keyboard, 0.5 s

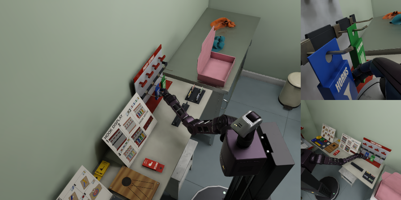R -31 1417 1313, -73 57 38, 47 1 88, 51, tips 12 7 104, 20 70 106, 5 70 105, -8 35 47, -18 34 43. Base. Camera 1527, -5 75 66, 100 6 0

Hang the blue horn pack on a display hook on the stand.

> z16 thumb -1 -21 0 index 1 16 0 middle 0 15 0 ring 0 0 3 little 1 -2 3
